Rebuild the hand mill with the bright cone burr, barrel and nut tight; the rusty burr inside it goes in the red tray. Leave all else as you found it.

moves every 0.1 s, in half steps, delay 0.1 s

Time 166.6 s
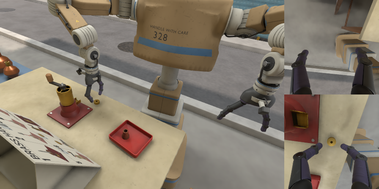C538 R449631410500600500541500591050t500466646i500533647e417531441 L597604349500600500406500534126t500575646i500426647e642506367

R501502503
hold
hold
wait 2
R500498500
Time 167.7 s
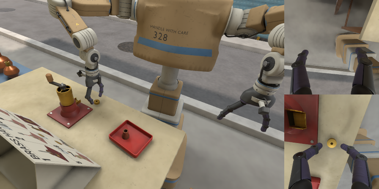C538 R449633410500600500542500591050t500466646i500533647e417532440 L598604349500600500406500534126t500575646i500426647e642506367

R501522503t500505500i500495500
R501518503t500505500i500495500
R501510503t500505500i500495500e499522502
R500506500t500505500i500495500e499520502
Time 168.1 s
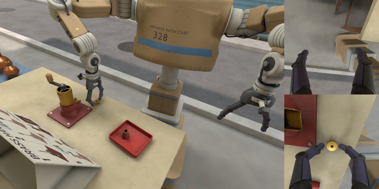C538 R449638410500600500542500591037t500473646i500527647e417535439 L597604349500600500406500534126t500575646i500426647e642506367

Rt500505500i500495500e500508500
Rt500505500i500495500
Rt500505500i500495500
Rt500505500i500499500
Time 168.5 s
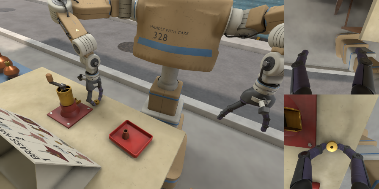C538 R448638409500600500542500591026t500479646i500522647e417537440 L598604349500600500406500534126t500575646i500426647e642506367

Rt500504499i500493498
Rt500508497i500485495
Rt500512495i500479492
R501496503t500512495
R501490503t500514495i500479492
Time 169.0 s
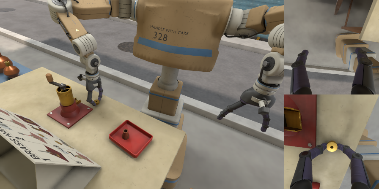C538 R448638409500600500542500591024t500480646i500521647e417537440 L598604349500600500406500534126t500575646i500426647e642506367

R501478503
R501460503t500513495
R501446503500496500500
R502434501500478500500
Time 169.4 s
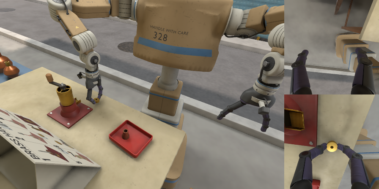C538 R448634410500600500542500591023t500481646i500520646e416535441 L597604349500600500406500534126t500575646i500426647e642506367

R500430500500456500500
R496428498502434501500e503448508
R492424494502418501500e504442511
R477410484502408501500
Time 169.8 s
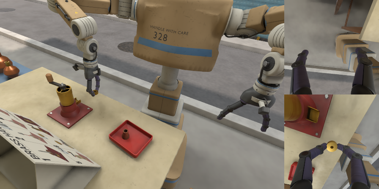C538 R448620409500600499514501599023t500481646i500520646e416526444 L597604349500600500406500534126t500575646i500426647e642506367

R459400474500408500500
R446398465500408500500e510442520
R440400460502406501500e521436508
R432416453502406501500e530436493
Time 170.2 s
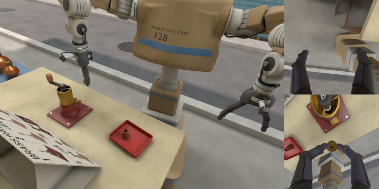C538 R441601404500600499451501587023t500481646i500520646e416514449 L597604349500600500406500534126t500575646i500426647e642506367

R425436448500406500500e533450478
R431470451499414502500e526478468
R441500460499422502500e518504464
R464520478499440502500
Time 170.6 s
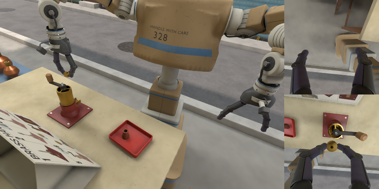C538 R426588394501600500408501539023t500481646i500520646e422504447 L598604349500600500406500534126t500575646i500426647e641506367

R484522492499458502500
R497514501499478502500
hold
hold
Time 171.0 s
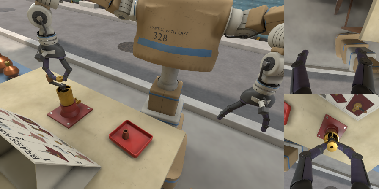C538 R421592391501600500400500508023t500481646i500520646e423506443 L597604349500600500406500534126t500575646i500426647e642507367

hold
hold
R504502502t500514495i500478492
R505506503t500515494i500477491
R504508502
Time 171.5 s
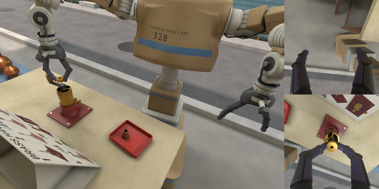C538 R421593391500600500400500508023t500481646i500520646e423506443 L597604349500600500406500534126t500575646i500426647e642507367

R501508503
R501508503
R503508504
R502508501
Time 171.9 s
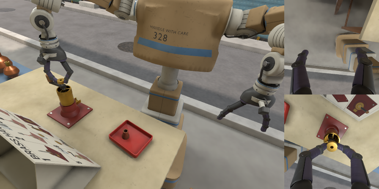C538 R421595391500600500400500508023t500481646i500520646e422508443 L597604349500600500406500534126t500575646i500426647e642507367

R502506501499504502500
R501502503499522502500
R501500503498546499500
R500500500500580500500
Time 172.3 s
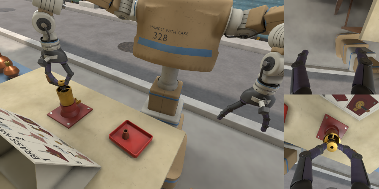C538 R421597391500600500401500514023t500481646i500520646e422509443 L598604349500600500406500534126t500575646i500426647e642507367

R500498500500606500500
R500498500500620500500
R499500502500622500500
R499500502500622500500e499510493
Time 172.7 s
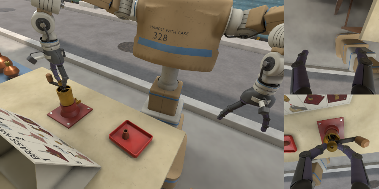C538 R421597391500600500433500574023t500481646i500520646e420512443 L597604349500600500406500534126t500575646i500426647e642507367

R499498502500622500500e503498495
R499498502500622500500
R499500502500624500500e503500495
R499498502500622500500
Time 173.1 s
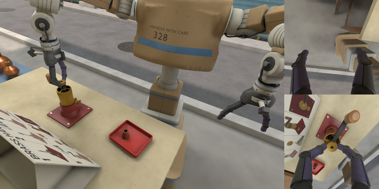C538 R421597391500600500514500599023t500481646i500520646e420513443 L598604349500600500406500534126t500575646i500426647e641506367

R499498502500622500500e504498495
R499500502500622500500
R499498502500620500500e500506496
R499498502500624500500e502498496
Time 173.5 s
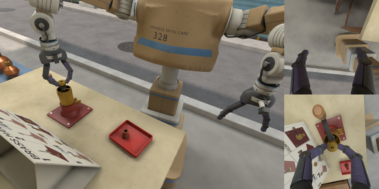C538 R421597391500600500579500562023t500482645i500521647e420513443 L598604349500600500406500534126t500575646i500426647e642507367

R499498502500624500500
R501498503500622500500e504496495
R501498503500624500500
R501498503500622500500e503500495
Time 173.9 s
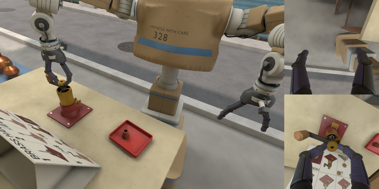C538 R421597391501600500595499468023t500481645i500521647e420513443 L598604349500600500406500534126t500575646i500426647e641506367

R501498503500622500500e503498495
R501498503500624500500
R501498503500624500500e503500495
R501498503500622500500
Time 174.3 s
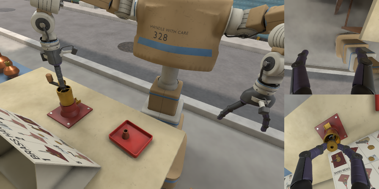C538 R421597391500600500546500411023t500481646i500521647e419513443 L598604349500600500406500534126t500575646i500426647e641506367

R502498501500622500500e505496494
R502498501500622500500
R502498501500614500500e504502493
R499498502500576500500
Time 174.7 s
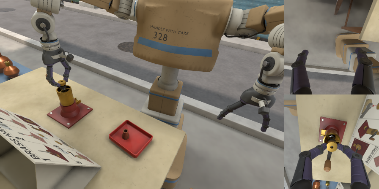C538 R421597391500600500451500413023t500481646i500520646e420513443 L598604349500600500406500534126t500575646i500426647e642506367

hold
R501498503
hold
Rt500512496i500483494
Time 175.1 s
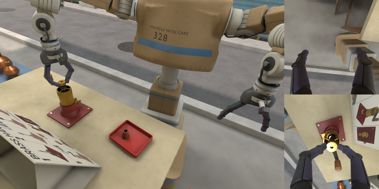C538 R421597391500600500425500434023t500481646i500520646e419513443 L598604349500600500406500534126t500575646i500426647e642506367

R499498502t500504499i500494499
R497496501500498500500t500499500i500501500
R499496502500484500500t500497500i500503500
R499498502500464500500t500496500i500505500
R501498503500430500500
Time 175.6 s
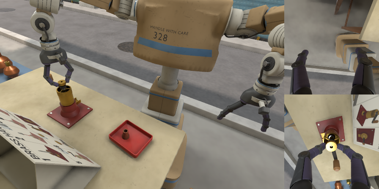C538 R421597391500600500428500430027t500478646i500521647e420513443 L598604349500600500406500534126t500575646i500426647e642506367

R501496503500402500500
R501496503500386500500e510484494
R502498501500380500500
R502498501500382500500t500499500
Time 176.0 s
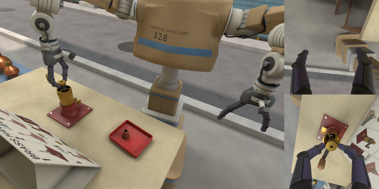C538 R421597391500600500494500400034t500475646i500525647e420511443 L597604349500600500406500534126t500575646i500426647e642506367

R503498504500380500500
R503496504498382499500
R501496503498382499500
R501496503500382500500e501506494
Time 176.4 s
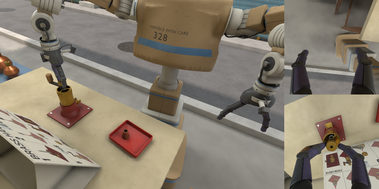C538 R421597391501600500572500430035t500474646i500525647e422509443 L597604349500600500406500534126t500575646i500426647e642506367

R501498503499382502500
R501498503499384502500e501506494
R501498503500384500500
R501498503500382500500e504502493
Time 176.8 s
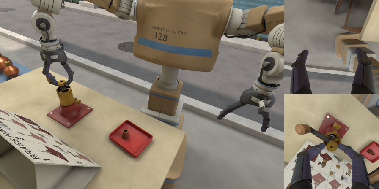C538 R421597391500600500600500508035t500474646i500525647e421509443 L597604349500600500406500534126t500575646i500426647e642506367

R502496501500382500500
R502496501500382500500e503500495
R501496503500380500500
R501498503500380500500e499506497
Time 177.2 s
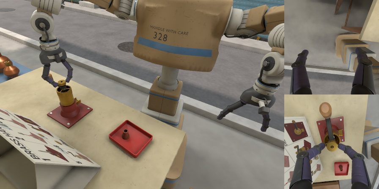C538 R421597391500600500559500581035t500474646i500525647e422508443 L597604349500600500406500534126t500575646i500426647e642506367

R503498504499382502500
R501498503500382500500e502502496
R501496503500382500500
R502498501498380499500e500504496
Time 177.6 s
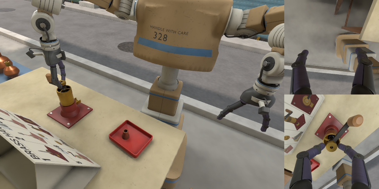C538 R421597391500600500478500598035t500474646i500525647e422509443 L597604349500600500406500534126t500575646i500426647e642506367

R502498501498382499500
R501498503500382500500e503502495
R501496503499380502500e500506496
R501496503500382500500
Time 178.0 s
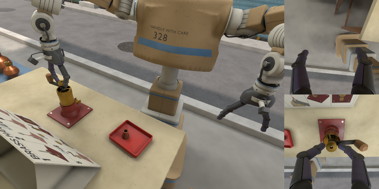C538 R421597391500600500412500547035t500474646i500525647e422508443 L597604349500600500406500534126t500575646i500426647e642506367

R501498503500390500500
R501498503500430500500
R501496503500470500500
hold
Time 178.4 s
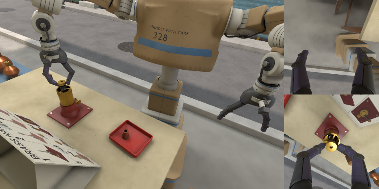C538 R421597391500600500401500486035t500474646i500525647e422508443 L597604349500600500406500534126t500575646i500426647e642506367

hold
Rt500506500i500494500
hold
Rt500506500
Rt500502499i500498499
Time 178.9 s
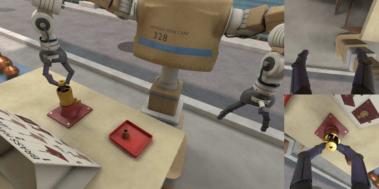C538 R421597391500600500401500485028t500477647i500522647e422508443 L597604349500600500406500534126t500575646i500426647e642506367

R501498503t500506497i500493497
Rt500512495i500484494
R501498503500508500500t500517494i500478491
R501498503500550500500
R501496503500594500500
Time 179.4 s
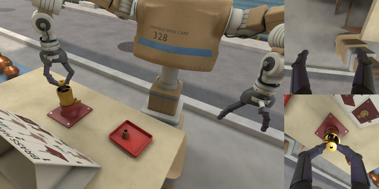C538 R421597391500600500401500486024t500479646i500519646e422508443 L597604349500600500406500534126t500575646i500426647e642506367

R501496503500618500500
R501498503499622502500
R501498503499622502500
R502498501500622500500
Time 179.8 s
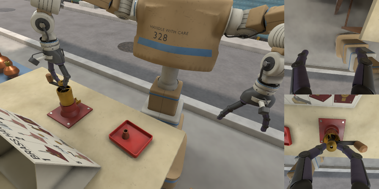C538 R421597391500600500420500560023t500480646i500519646e420511443 L597604349500600500406500534126t500575646i500426647e642506367

R502498501500622500500e503502495
R499496502500626500500
R501496503500624500500e503500495
R501498503500624500500e504496495
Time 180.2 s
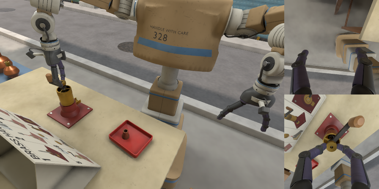C538 R421597391500600500496500600023t500480646i500519646e420513443 L597604349500600500406500534126t500575646i500426647e642506367

R500498500500622500500
R500496500500624500500e504500491
R501498503500624500500
R501498503500622500500e502502496
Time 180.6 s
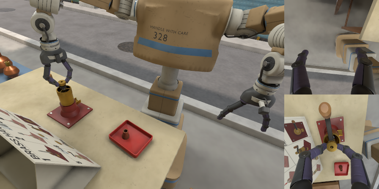C538 R421597391500600500575500566023t500481646i500520646e420513443 L598604349500600500406500534126t500575646i500426647e642506367

R501496503500622500500e504496495
R502496501500624500500
R502498501500624500500e504500493
R500498500500622500500
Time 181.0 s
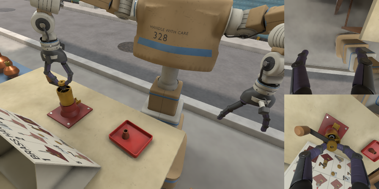C538 R421597391500600500600500494023t500481646i500520646e420513443 L597604349500600500406500534126t500575646i500426647e642506367

R502496501500626500500e505496494
R500498500500626500500
R500498500500622500500e503500495
R499496502500624500500e502498496
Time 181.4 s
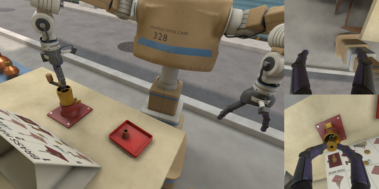C538 R421597391500600500549500413023t500480646i500520646e420513443 L598604349500600500406500534126t500575646i500426647e642507367

R499496502500624500500
R499498502500624500500e502500496
R499498502499622502500
R499496502499618502500e502502496
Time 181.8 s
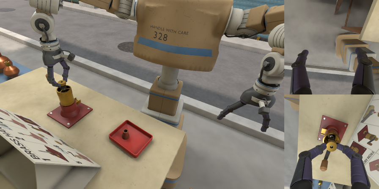C538 R421597391501600500463501407023t500480646i500519646e420513443 L598604349500600500406500534126t500575646i500426647e641506367

R499498502500572500500
R499498502500530500500
hold
hold
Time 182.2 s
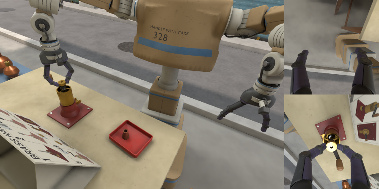C538 R421597391500600500419500441023t500480646i500519646e420513443 L598604349500600500406500534126t500575646i500426647e642506367

Rt500511496i500484494
R501496503498494499500t500504499i500494499
R501496503498482499500t500499500i500501500
R501498503500464500500t500497500i500503500
